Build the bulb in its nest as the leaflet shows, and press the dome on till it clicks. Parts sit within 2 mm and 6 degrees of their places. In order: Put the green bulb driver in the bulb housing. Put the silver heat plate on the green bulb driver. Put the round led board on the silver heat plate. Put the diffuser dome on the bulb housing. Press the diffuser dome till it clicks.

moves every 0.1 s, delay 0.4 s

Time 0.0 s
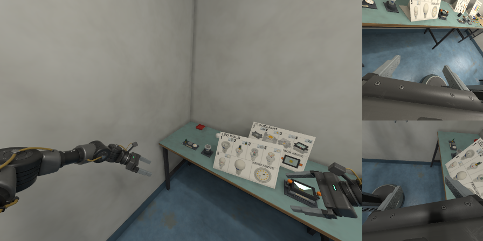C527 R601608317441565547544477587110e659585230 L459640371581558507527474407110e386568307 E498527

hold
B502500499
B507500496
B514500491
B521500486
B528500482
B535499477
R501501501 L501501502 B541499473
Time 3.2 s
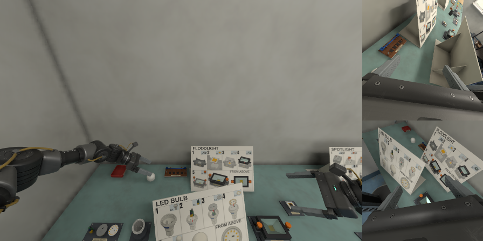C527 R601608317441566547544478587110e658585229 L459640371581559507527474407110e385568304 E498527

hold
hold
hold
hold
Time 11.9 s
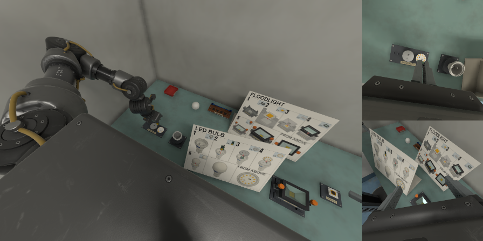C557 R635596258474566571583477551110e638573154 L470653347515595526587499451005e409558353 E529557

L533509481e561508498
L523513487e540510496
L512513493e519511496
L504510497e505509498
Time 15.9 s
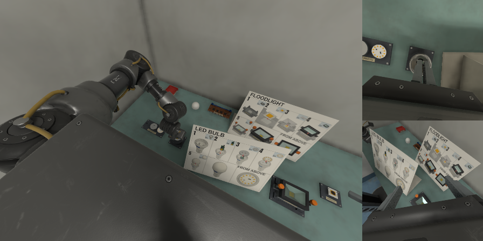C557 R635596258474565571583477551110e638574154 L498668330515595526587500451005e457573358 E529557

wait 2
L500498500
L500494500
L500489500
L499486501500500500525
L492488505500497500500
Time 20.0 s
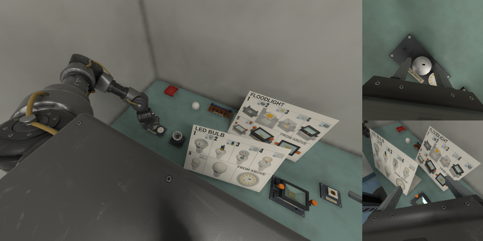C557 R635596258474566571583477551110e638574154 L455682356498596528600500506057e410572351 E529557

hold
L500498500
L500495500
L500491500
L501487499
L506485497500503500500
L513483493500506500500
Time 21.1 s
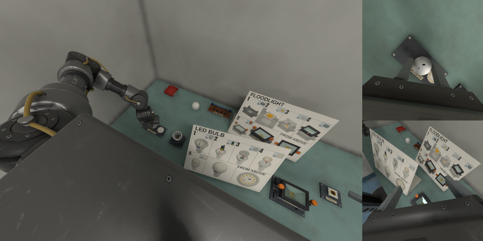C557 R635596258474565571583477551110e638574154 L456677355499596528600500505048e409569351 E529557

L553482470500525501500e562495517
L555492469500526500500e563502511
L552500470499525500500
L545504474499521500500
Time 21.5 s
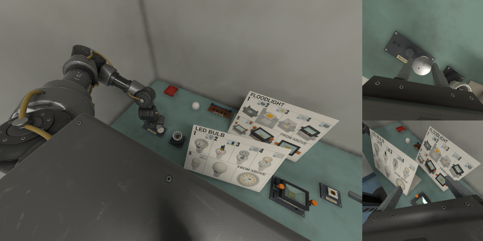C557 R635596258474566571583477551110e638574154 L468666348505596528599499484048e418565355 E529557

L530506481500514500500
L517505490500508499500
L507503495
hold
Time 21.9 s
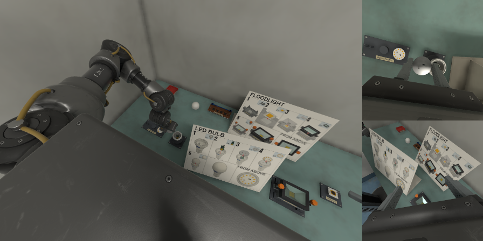C557 R634596258474566571583477551110e638573154 L489661336513596524588500452048e442565360 E529557

L500500500500500500500
hold
hold
hold
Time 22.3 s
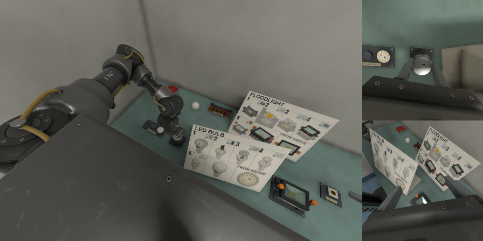C557 R634596258474565571583477551110e638573154 L498663331517596522580500440048e451568360 E529557

L499500500
hold
hold
hold
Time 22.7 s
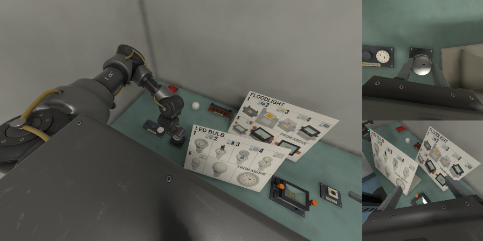C557 R635596258474565571583477551110e638573154 L498663331517596522580500440048e451568360 E529557

L500501500
L500502500
L499504500
L499505500
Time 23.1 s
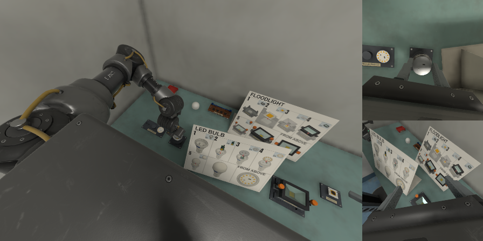C557 R635596258474565571583477551110e638573154 L498663331517596522580500440048e451568360 E529557

L499505500
L500503500
hold
hold
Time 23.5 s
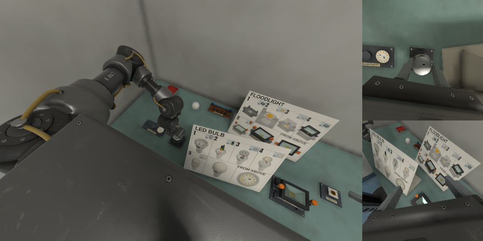C557 R635596258474565571583477551110e638573154 L498664331517596522580500440048e451569360 E529557

L500501500
hold
L500502500
L500503500
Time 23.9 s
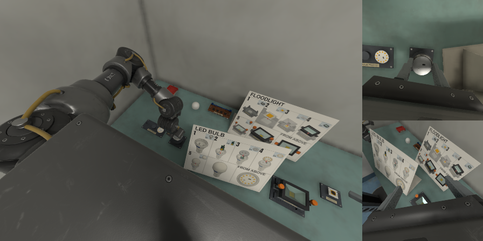C557 R635596258474565571583477551110e638573154 L498665331517596522580500440048e450570359 E529557

L500503500
hold
hold
hold
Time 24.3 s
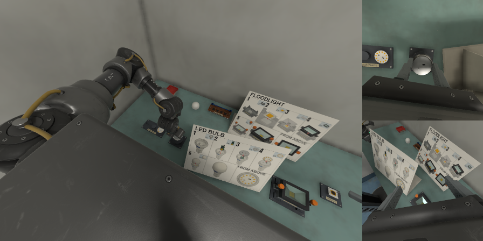C557 R635596258474565571583477551110e638573154 L498666331517596522580500440048e450571359 E529557

L500500500
L500500500500500500510
L500500500500500500508
hold
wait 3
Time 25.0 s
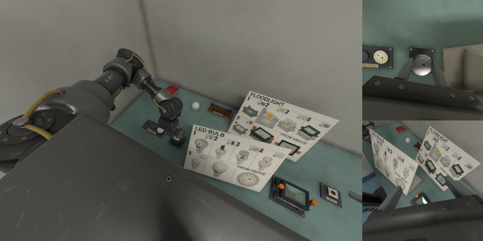C557 R635596258474565571583477551110e638573154 L498667331517596522580500440048e450571359 E529557

L500498500
L500495500
L500489500
L499486501500501500500
L495488503500505500500
L488493507500510500500
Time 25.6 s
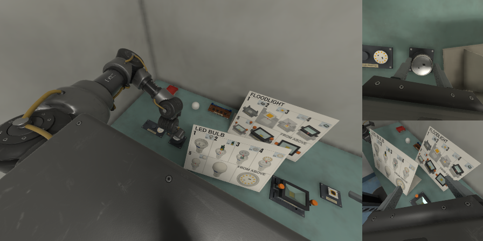C557 R635596258474565571583477551110e638573154 L498666331517596522580500440056e450571359 E529557

L478495512500518500500
L470497517500525500500e425493492
L465501520500529500500e419493485
L463507521500531499500e425494478
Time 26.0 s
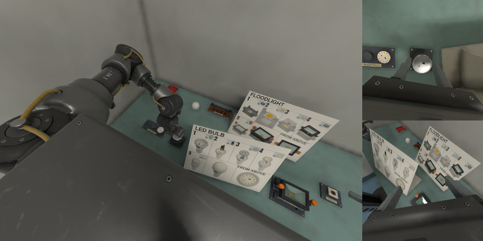C557 R634596258474565571583477551110e638573154 L497662332517596522578500438056e449568360 E529557

L462518521500532499500e434500475
L463527521500532500500
L468532517500527500500
L476531513500521499500
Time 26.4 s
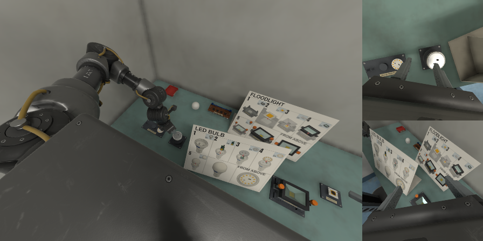C557 R635596258474565571583477551110e638573154 L487661337522596515556500417056e424565357 E529557

L486523508500513499500
L493514504
L498506501
hold
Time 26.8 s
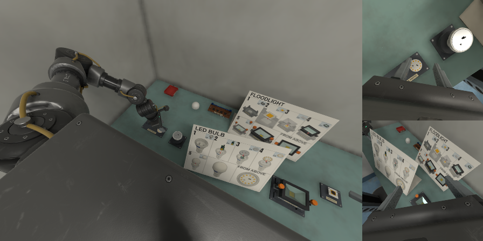C557 R635596258474565571583477551110e638573154 L472672346527596504515500401056e403567348 E529557

hold
hold
hold
hold
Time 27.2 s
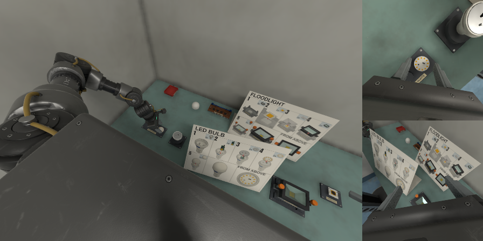C557 R635596258474566571583477551110e638573154 L469677348528596501506499400056e402569348 E529557

hold
L500502499
L500505500500501500497
L500508500
L500510500
L500510499
L500508499
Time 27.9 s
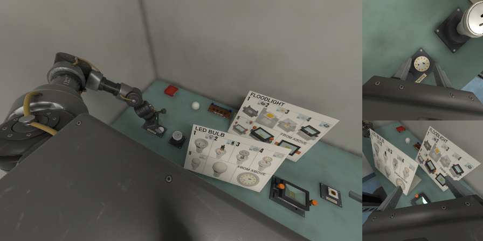C557 R635596258474565571583477551110e638573154 L469677348528596502507500400056e402569348 E529557

L500506499
hold
hold
L500500501
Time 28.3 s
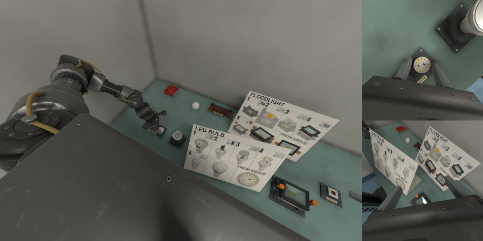C557 R635596258474566571583477551110e638573154 L469681348528596501506500400053e403571348 E529557

hold
L500500500500500500488
hold
hold
hold
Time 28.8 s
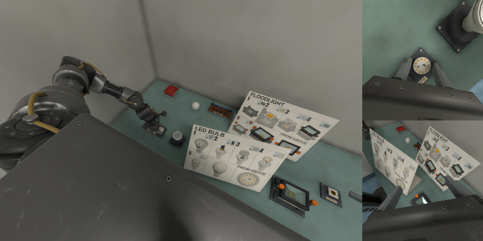C557 R635596258474565571583477551110e638573154 L469683347528596501506500400053e404572348 E529557

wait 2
L500498500
L500496500
L500491500
L500488500500499500500
L504486498500495500500
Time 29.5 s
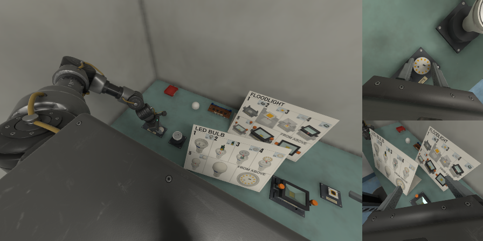C557 R635596258474565571583477551110e638573154 L469683347528596501506500400044e404572348 E529557

L509485496500490500500
L516479491500482501500e508494506
L522472488500475501500e516493510
L527468486500469500500e525493514
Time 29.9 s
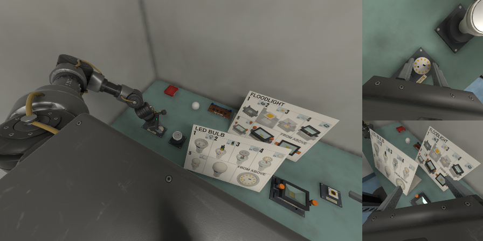C557 R635596258474565571583477551110e638573154 L469678347528596502508500400044e403570348 E529557

L528471485500467500500e537495518
L528478485500466500500e553497521
L528487485500466500500e568498522
L527495484500466501500
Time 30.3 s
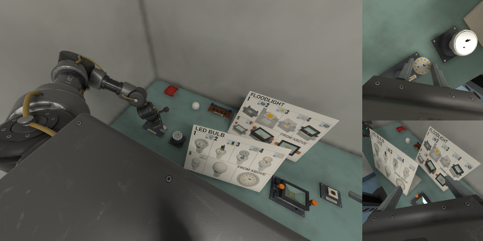C557 R635596258474566571583477551110e638573154 L476670344526596509534500406044e405568349 E529557

L527499484500467501500
L525503485500469501500
L521505487500473500500
L514506491500481501500
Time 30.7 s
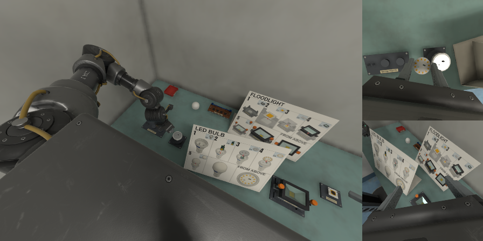C557 R635596258474566571583477551110e638573154 L487662338520596520573499431044e424567357 E529557

L507506495500489501500
L502504498500495500500
L500502499
hold
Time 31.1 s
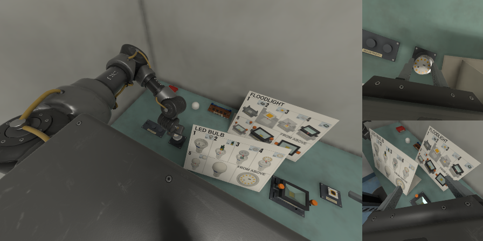C557 R634596258474566571583477551110e638573154 L496663332511596526593499464044e455568360 E529557

hold
hold
hold
hold
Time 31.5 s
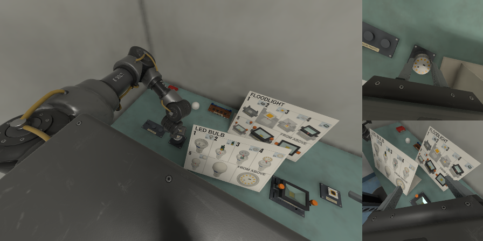C557 R635596258474566571583477551110e638573154 L497664331509596527596500471044e462569358 E529557

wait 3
L500501500
L500503500
L499505500
L499506501
L499505500
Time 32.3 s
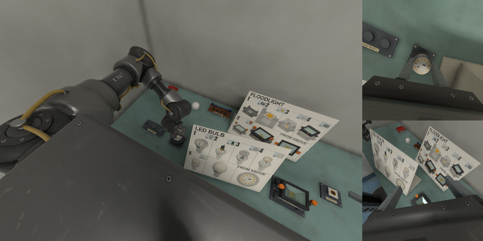C557 R635596258474565571583477551110e638573154 L498664331509596526596500471044e462569358 E529557

L500503500
hold
hold
hold
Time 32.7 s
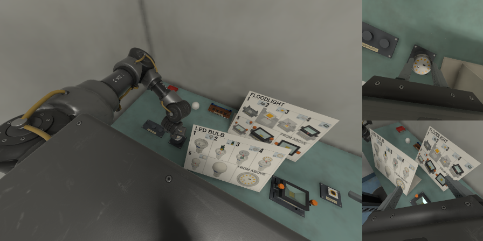C557 R635596258474565571583477551110e638573154 L497666331508596527596500471044e461571358 E529557

L500500500500500500510
L500500500500500500508
hold
hold
hold
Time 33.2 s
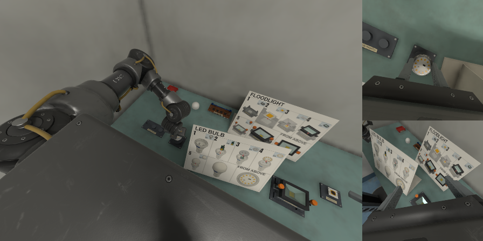C557 R635596258474565571583477551110e638573154 L497667331509596527596500471044e461571358 E529557

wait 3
L499498500
L499495500
L500490500
L501486501500500500516
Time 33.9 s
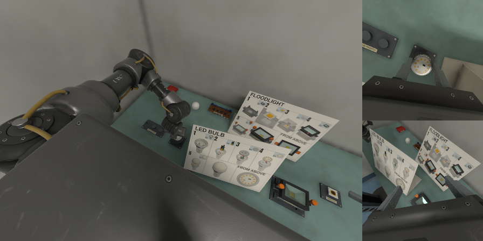C557 R635596258474565571583477551110e638573154 L497667331509596527596500471052e461571358 E529557

L502488509
L505493520501502500532
L512496536502504500500e480487506
L521496550502506499500e481486503
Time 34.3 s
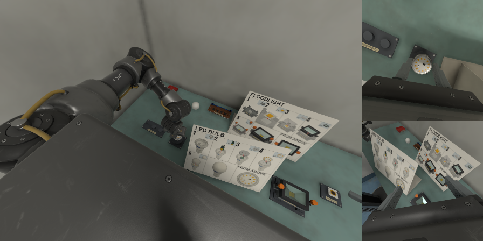C557 R635596258474565571583477551110e638573154 L497664331509596526596499471052e461570358 E529557

L529497559502507499500
L533499562502507499500
L534499564503507499500
L533499565503507498500e507496500
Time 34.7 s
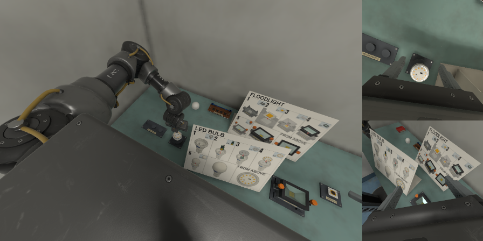C557 R635596258474565571583477551110e638573154 L501661341510596528594500467085e457566360 E529557

L533499564503508498500e513495500
L533500565503508498500
L531505561502507498500
L529512556502506498500
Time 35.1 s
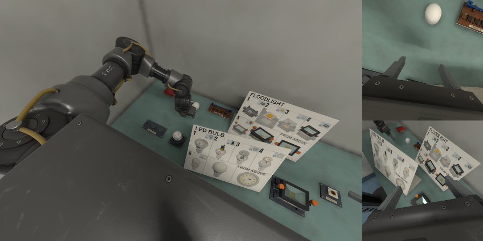C557 R635596258474565571583477551110e638573154 L514661366513595529591500458085e454562361 E529557

L522522543502505499500
L516528530502504499500
L508524516
L503516507
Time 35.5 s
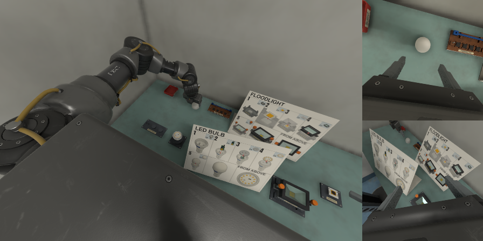C557 R635596258474566571583477551110e638573154 L527661391518594530586500450085e462562360 E529557

L501508501
L500504499501500500500
hold
hold
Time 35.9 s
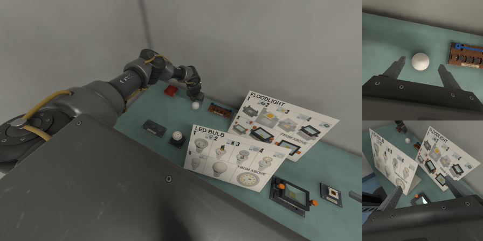C557 R634596258474566571583477551110e638573154 L532670402520593531584500446085e472570356 E529557

hold
hold
hold
hold
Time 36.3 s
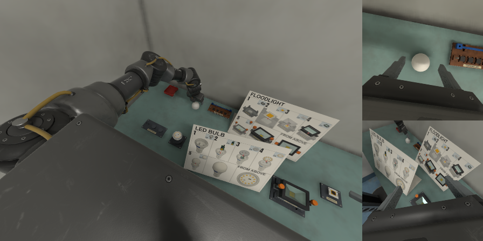C557 R635596258474565571583477551110e638573154 L532672402520593532584500446085e473572355 E529557

L500505500
L499511500500500500493
L499520500
L499524501500500500489
L499525501
L500519501
L499513500
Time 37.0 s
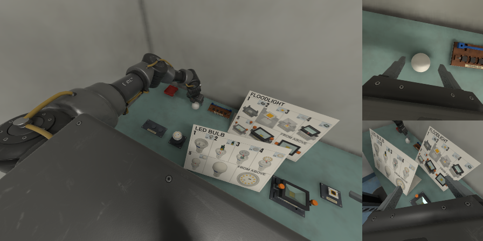C557 R635596258474565571583477551110e638573154 L532675402520593532584500446080e474574355 E529557

L500508499
L500503500
hold
hold
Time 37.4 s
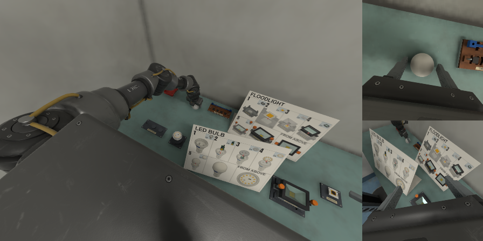C557 R635596258474566571583477551110e638573154 L532683403520593531584500446074e478581351 E529557

L499500500500500500482
hold
hold
hold
hold
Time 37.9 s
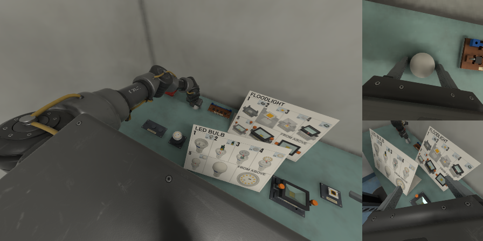C557 R635596258474565571583477551110e638573154 L532685402520593532584500445074e479583350 E529557

hold
L500496500
L500491500
L500481500
L500475500
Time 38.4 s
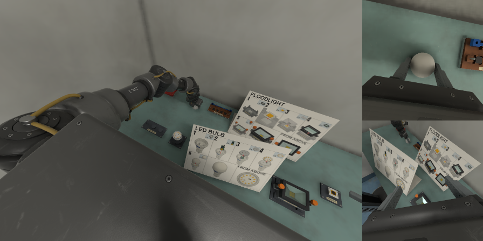C557 R635596258474565571583477551110e638573154 L532685402520593531584500445058e478583350 E529557

L499473499
L499473496
L496465492e482468512
L493458485
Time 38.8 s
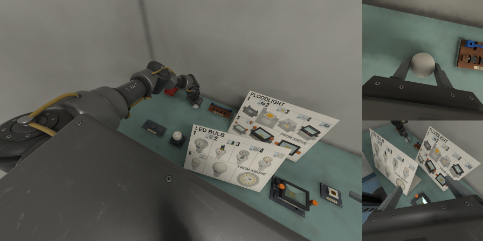C557 R635596258474565571583477551110e638573154 L532680402520593532584500445058e477580352 E529557

L486463473500501500500
L480475459
L475488448499502500500
L472496441
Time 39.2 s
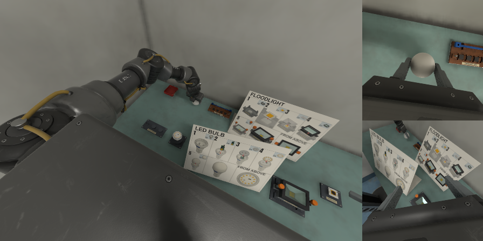C557 R634596258474565571583477551110e638573154 L531667400520593532584500445058e471570356 E529557

L471500438499502500500e474497502
L470501437
L471501438499502501500
L470502436
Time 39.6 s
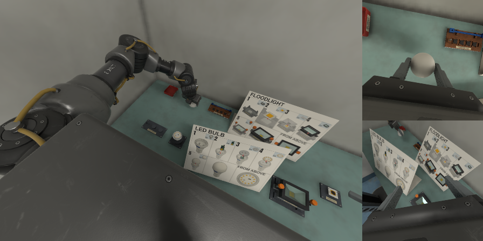C557 R635596258474565571583477551110e638573154 L523658384521592532583500444058e458560361 E529557

L470502437e500508499
L471503439500501500500e510510498
L474507445500502500500e516514497
L479511455
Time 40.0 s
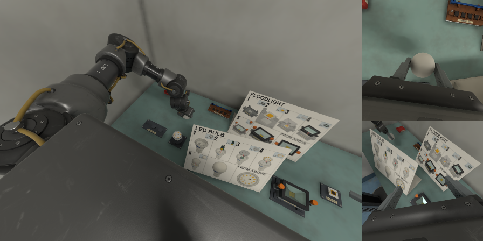C557 R635596258474565571583477551110e638573154 L510658356522593531581500442058e448561361 E529557

L486511471
L493510484
L497506494
hold
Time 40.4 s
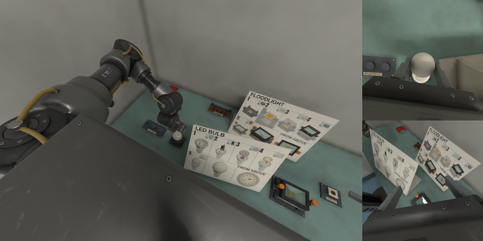C557 R635596258474565571583477551110e638573154 L500659336523592531580500441058e450564361 E529557

hold
hold
hold
hold
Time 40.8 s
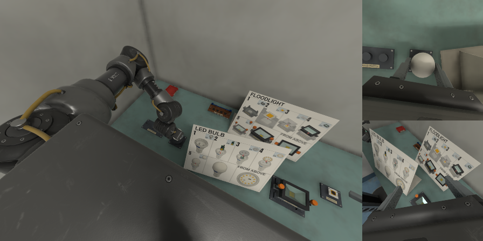C557 R635596258474566571583477551110e638573154 L497663330523593530580500440058e454569359 E529557

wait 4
L500501500
L500503500
L500505500
L500506500
L500506500
L500506500
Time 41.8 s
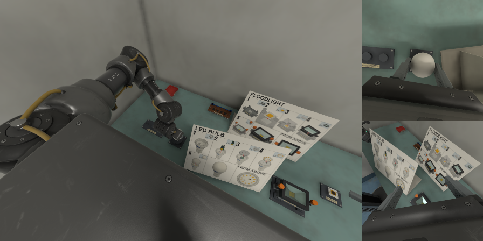C557 R635596258474565571583477551110e638573154 L497663330522593530580500440058e454569359 E529557

L500505500
hold
hold
hold
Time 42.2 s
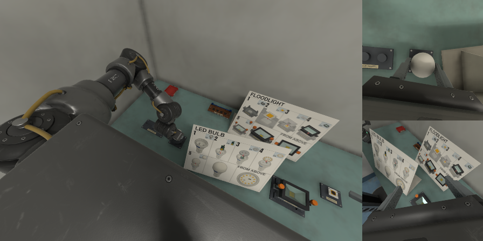C557 R635596258474565571583477551110e638573154 L497665330522593530580500440058e453572359 E529557

L500500499500501500511
hold
hold
hold
